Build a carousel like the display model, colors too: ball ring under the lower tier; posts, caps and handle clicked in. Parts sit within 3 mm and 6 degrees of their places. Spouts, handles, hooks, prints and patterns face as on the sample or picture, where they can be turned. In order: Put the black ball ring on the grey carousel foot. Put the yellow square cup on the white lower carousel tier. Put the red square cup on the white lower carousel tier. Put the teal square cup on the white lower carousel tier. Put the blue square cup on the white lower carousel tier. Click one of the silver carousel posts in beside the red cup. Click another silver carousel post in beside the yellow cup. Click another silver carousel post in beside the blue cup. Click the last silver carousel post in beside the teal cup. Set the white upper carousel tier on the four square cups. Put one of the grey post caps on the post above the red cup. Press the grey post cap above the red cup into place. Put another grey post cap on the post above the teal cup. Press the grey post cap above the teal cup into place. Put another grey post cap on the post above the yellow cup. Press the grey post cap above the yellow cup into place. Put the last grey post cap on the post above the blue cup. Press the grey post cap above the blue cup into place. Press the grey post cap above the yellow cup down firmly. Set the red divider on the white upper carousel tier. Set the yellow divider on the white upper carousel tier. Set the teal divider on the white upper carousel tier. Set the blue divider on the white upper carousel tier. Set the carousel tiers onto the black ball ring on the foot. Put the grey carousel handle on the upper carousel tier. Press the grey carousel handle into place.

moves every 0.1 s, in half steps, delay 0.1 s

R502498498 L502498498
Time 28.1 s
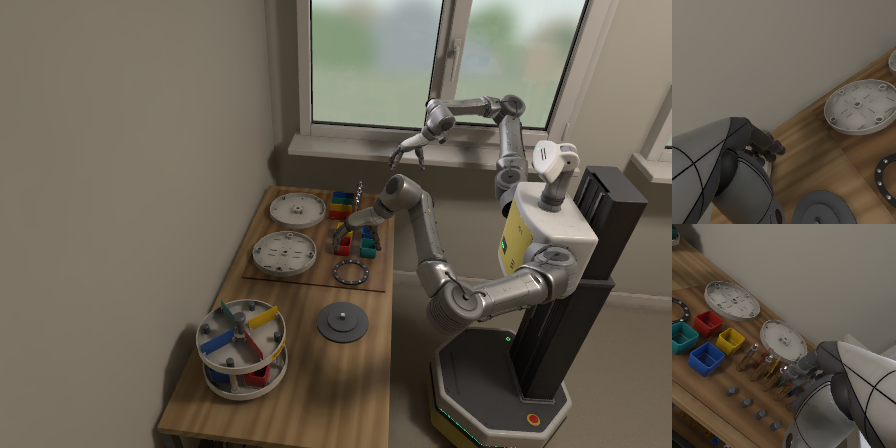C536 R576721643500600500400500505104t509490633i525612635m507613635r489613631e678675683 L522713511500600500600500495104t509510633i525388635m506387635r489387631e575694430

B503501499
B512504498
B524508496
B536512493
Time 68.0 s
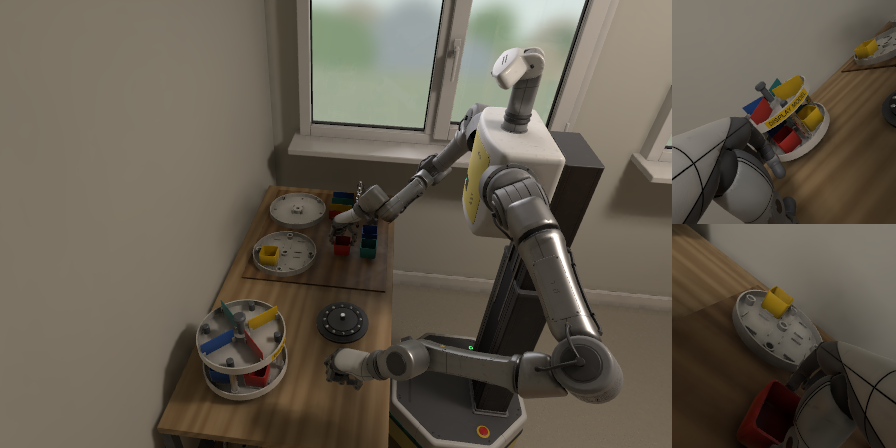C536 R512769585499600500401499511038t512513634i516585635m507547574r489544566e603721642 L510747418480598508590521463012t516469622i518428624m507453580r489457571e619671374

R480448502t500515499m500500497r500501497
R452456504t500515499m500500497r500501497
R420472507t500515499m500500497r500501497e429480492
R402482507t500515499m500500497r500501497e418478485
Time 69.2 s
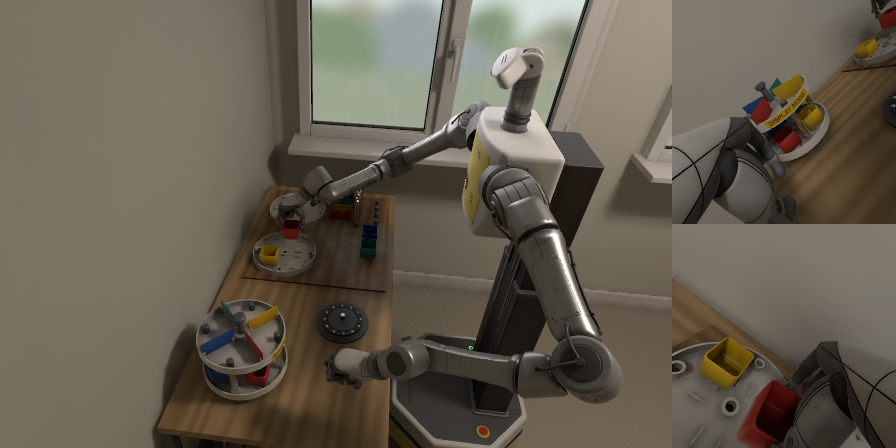C536 R457755589501600500401501511038t512513634i516585635m507548568r489546560e561706629 L510747418481598508590521463012t516469622i518428624m507453580r489457571e619671374

R426514509t500515498
R456536505t500515498e470490463
R484552504t500514499
R500550504t500514499
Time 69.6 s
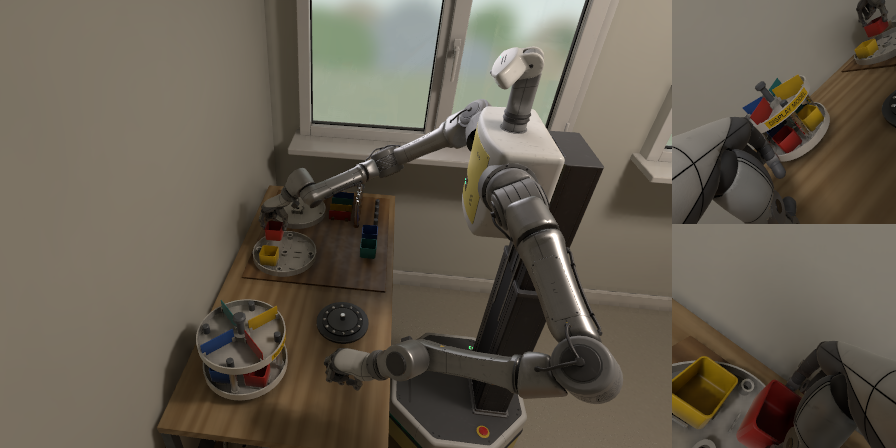C536 R446762590500600500401500511038t512513634i516585635m507549568r489546560e553703622 L510747418481598508590521463012t516469622i518428624m507453580r489457571e619671374

R504534502t500515499
R504516502t500515499
Rt500515499
Rt500515498
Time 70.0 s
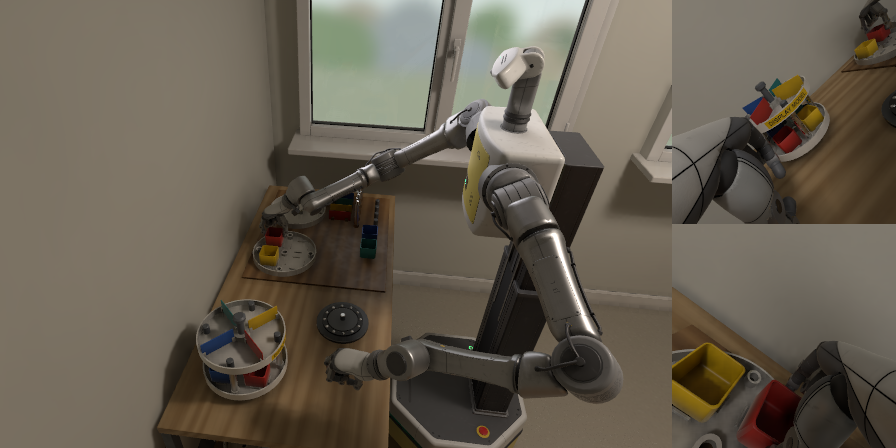C536 R446767590500600500401500511038t512512634i516585635m507549568r489546560e554705620 L510747418480598508590521463012t516469622i518428624m507453580r489457571e619671374

Rt500515498
Rt500515498
R502500502t500515499
R502504504500502500500t500515499
R502510504t500515499
R502512502t500515499
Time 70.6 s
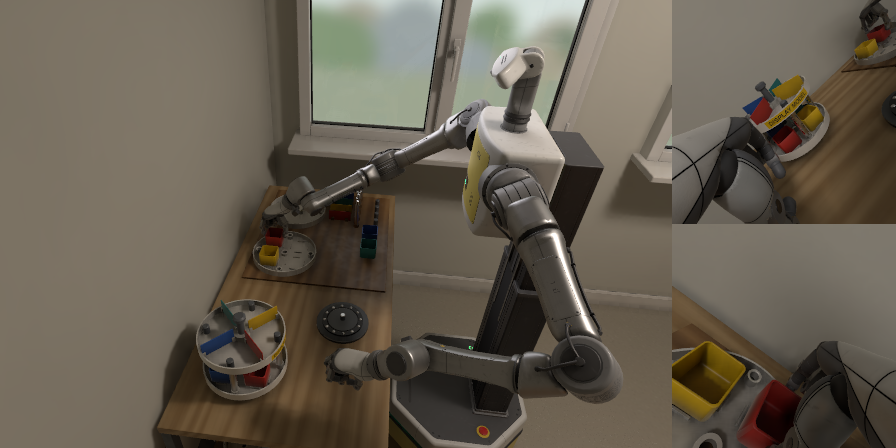C536 R446767590500600500401500512038t512513634i516585635m507549568r489546560e554706619 L510747418480598508590521463012t516469622i518428624m507453580r489457571e619671374

R502510500t500515498
R502508502t500515498
Rt500515498
R502500502t500515499
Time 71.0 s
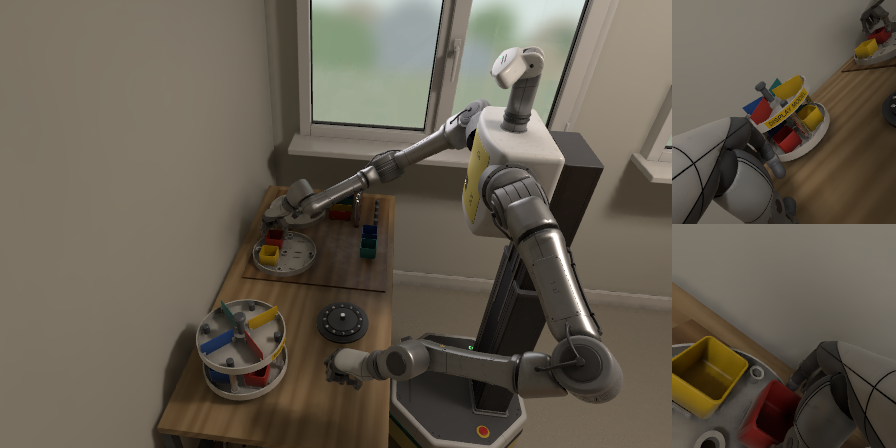C536 R446770590500600500401500512038t512513634i516585635m507549568r489546560e554706618 L510747418480598508590521463012t516469622i518428624m507453580r489457571e619671374

Rt500515499
Rt500515499
Rt499513499i501487499
Rt500506500i501494500
R502496502t500499500i500501500
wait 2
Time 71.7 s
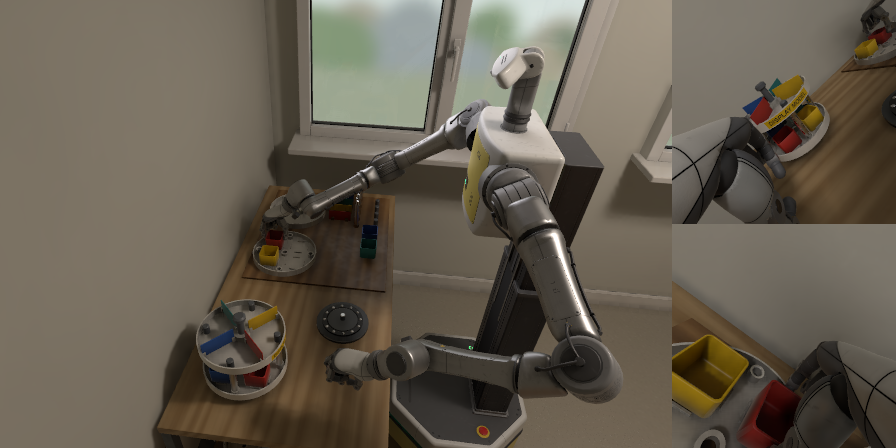C536 R446770590500600500401500512040t512511634i516587635m507549568r489546560e554706618 L510747418480598508590521463012t516469622i518428624m507453580r489457571e619671374

Rt500499500i500501500
Rt500498500i500502500
Rt499494500i500507500m500499502r500499502
Rt499493500i500509500m500499506r500499505
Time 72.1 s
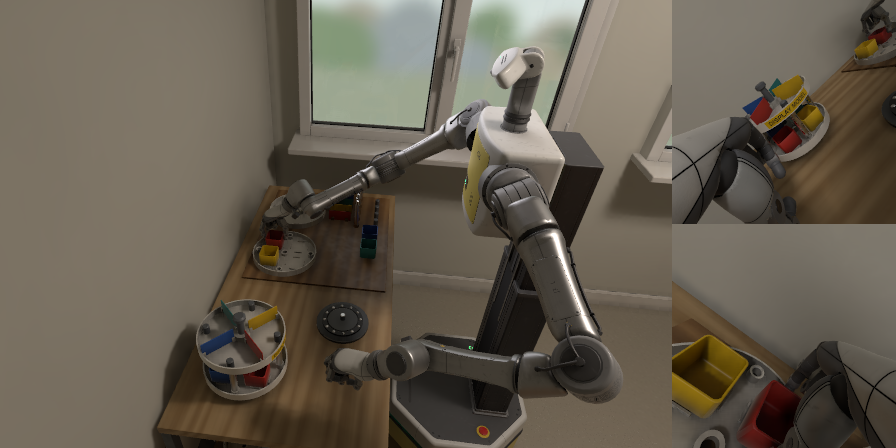C536 R446770590500600500401500512043t512510634i516588635m507548568r489546560e554706619 L510747418480598508590521463012t516469622i518428624m507453580r489457571e619671374

Rt499496500m500498508r501497507
Rt500499500i500502500m500499508r500498507
R502484502t500499500i500503500m500500506r500499506
R502464502m500501504r500500504
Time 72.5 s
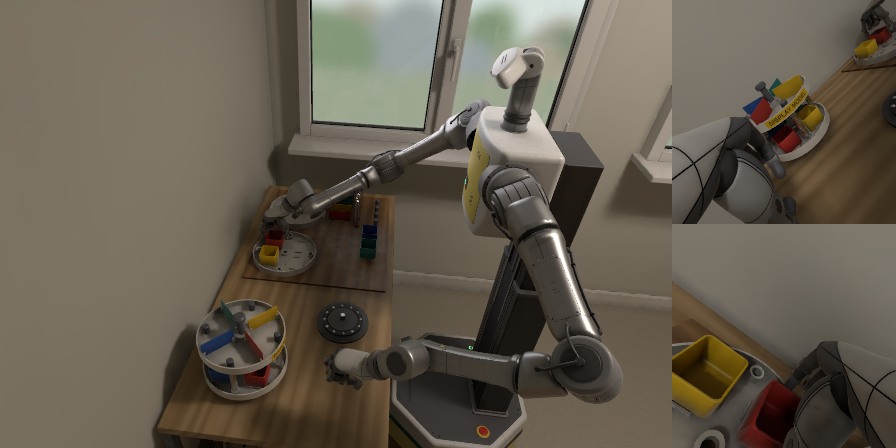C536 R446770590500600500401500512051t511504634i516596635m507546576r489544567e554706619 L510747418480598508590521463012t516469622i518428624m507453580r489457571e619671374

R504446502
R510436499
R538450498
R574476495e542514546
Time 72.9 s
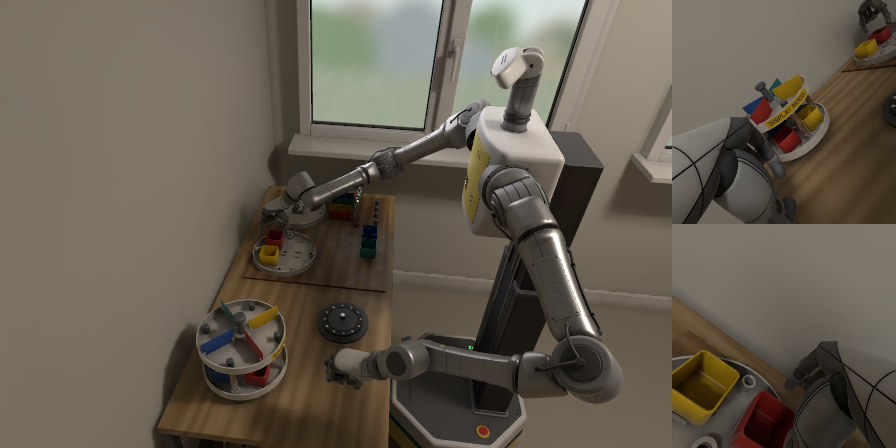C536 R448758590499600500401499512053t511504634i516599635m507547580r489544571e556705624 L510747418480598508590521463012t516469622i518428624m507453580r489457571e619671374

R598496495e560526549
R604502494e563528543
R604502492
R602502492
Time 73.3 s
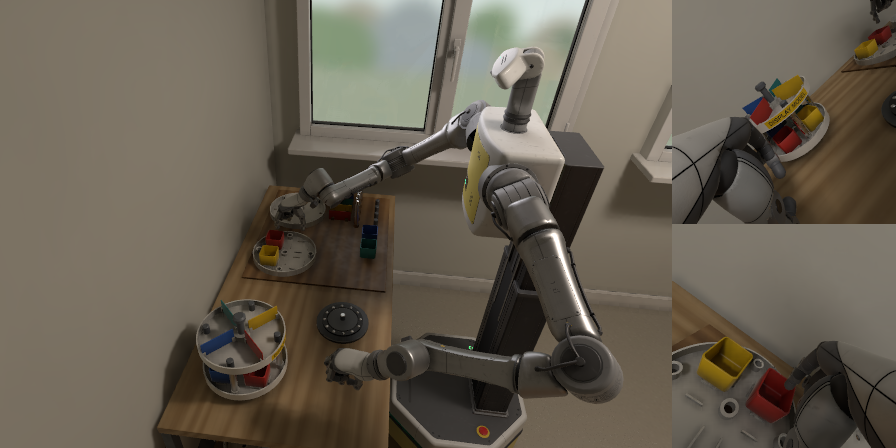C536 R467757589499600500401499512053t511504634i516599635m507547580r489544571e570711634 L511746418480598508590521463012t516469622i518428624m507453580r489457571e619671374

R602504492
R604504492
R604504492e566514527
R604504492
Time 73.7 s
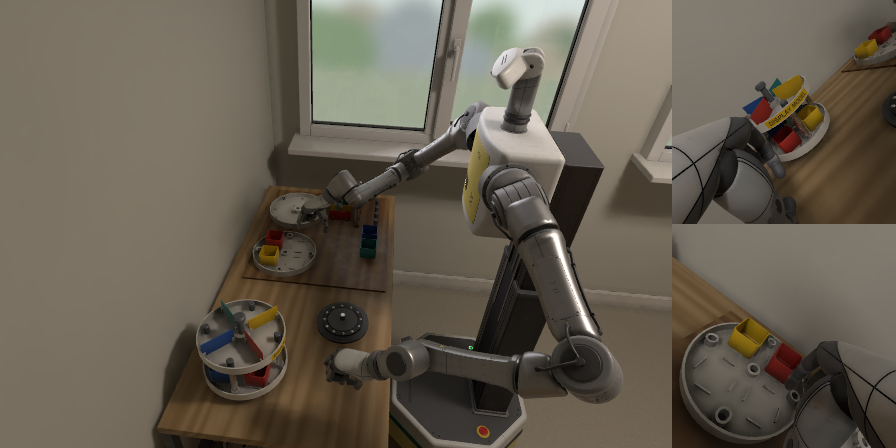C536 R489757586499600500401499512053t511504634i516599635m507547580r489544571e585715640 L510747418480598508590521463012t516469622i518428624m507453580r489457571e619671374

R604504494
R604506492
R604506492e566510516
R604504492500498498500
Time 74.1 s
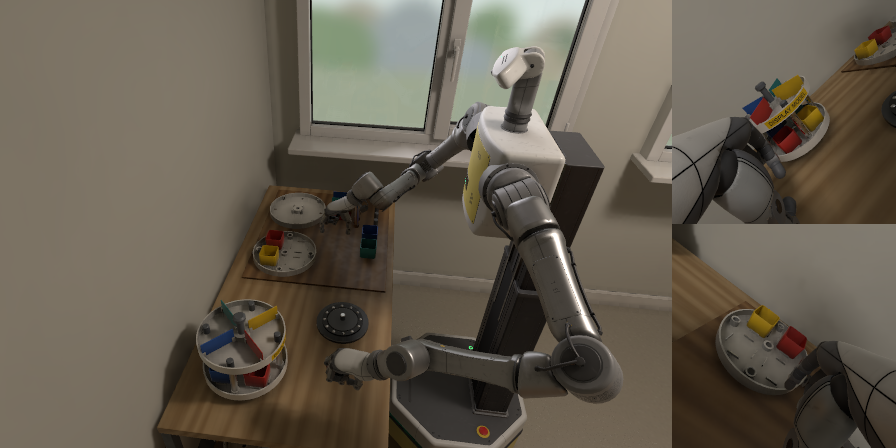C536 R510758584499600500401499512053t511504634i516599635m507547580r489544571e601718644 L510747418480598508590521463012t516469622i518428624m507453580r489457571e619671374

R604504494
R604504492
R584510494
R558520495e543500503
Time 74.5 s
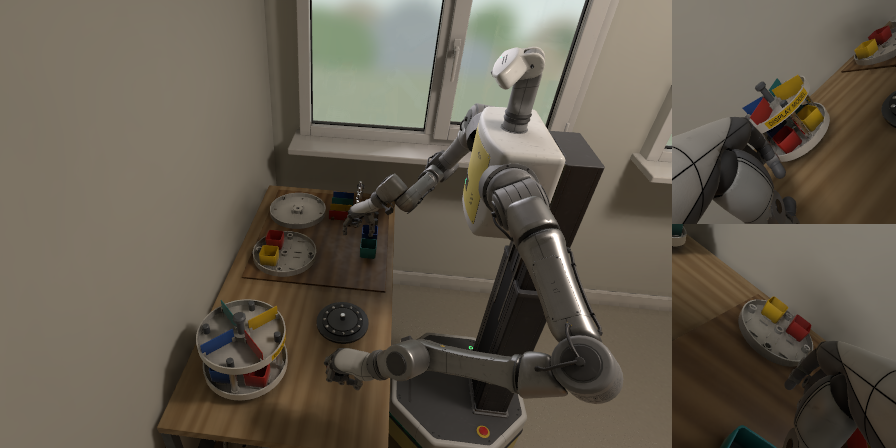C536 R529758583499600500401499511053t511504634i516599635m507547580r489544571e613719646 L510747418480598508590521463012t516469622i518428624m507453580r489457571e619671374

R532526498
R512524501500500498500
R504514502
hold
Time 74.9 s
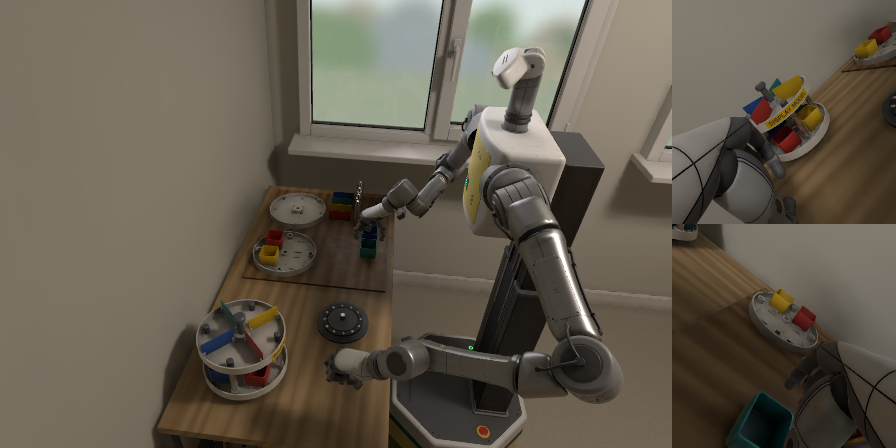C536 R537763582500600500401500511053t511504634i516599635m507547580r489544571e620720646 L510747418481598508590521463012t516469622i518428624m507453580r489457571e618671374

R502500502
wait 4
R500500500
hold
hold
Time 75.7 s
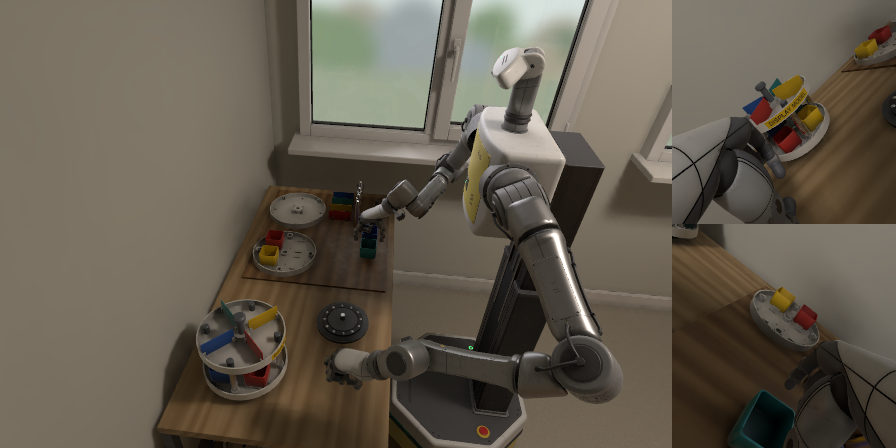C536 R537763582500600500401500511053t511504634i516599635m507547580r489544571e620720646 L510747418480598508590521463012t516469622i518428624m507453580r489457571e619671374

R502508502i500499500
R502518502t500503500i500496500
R502526502t501504500i500495500
R502532502i500495500
